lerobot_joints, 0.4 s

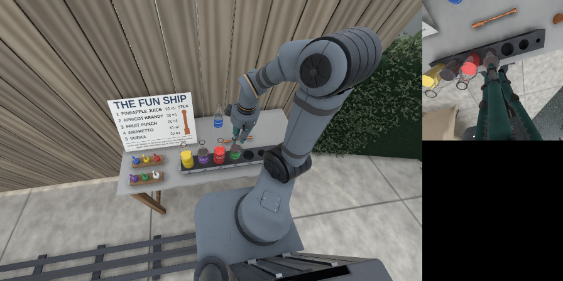R joints 37 -56 2 140 -11 44 -19, 389 -24 225, 0 0 -100, 45 -89 0, 26. Torso joints 819. Camera 9 158 839, 54 -8 -84, -15 -99 0
{"j1.pos": 37.1, "j2.pos": -56.1, "j3.pos": 1.9, "j4.pos": 140.2, "j5.pos": -11.3, "j6.pos": 43.9, "j7.pos": -19.3, "grip.pos": 20, "t1.pos": 818.9}

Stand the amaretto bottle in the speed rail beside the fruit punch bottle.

{"j1.pos": 37.0, "j2.pos": -56.1, "j3.pos": 1.8, "j4.pos": 140.3, "j5.pos": -11.3, "j6.pos": 43.9, "j7.pos": -19.4, "grip.pos": 52, "t1.pos": 818.8}
